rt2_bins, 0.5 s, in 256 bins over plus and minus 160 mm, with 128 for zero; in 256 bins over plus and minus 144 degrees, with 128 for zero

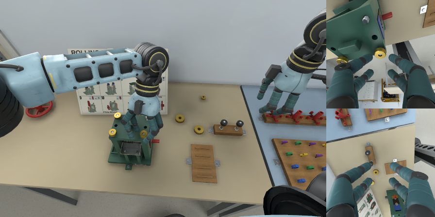R 331 -401 1129, 1 0 -100, -86 50 0, 36, tips 19 -26 131, 19 26 131, -19 26 131, -19 -26 131. L 374 -28 1063, -34 26 -90, -61 -79 0, 30, tips 19 23 131, 19 -23 131, -19 -23 131, -19 24 131. Base. Camera 126 -24 1486, 60 -17 -78, -28 -96 0

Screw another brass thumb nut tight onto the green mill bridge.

0 128 128 128 128 128 128 174 128 128 128 128 128 128 128 128 128 128 128 128 130 116 128 128 128 183 185 128 128 128 128 128 128 128 128 128 128 128 128 128 128 128
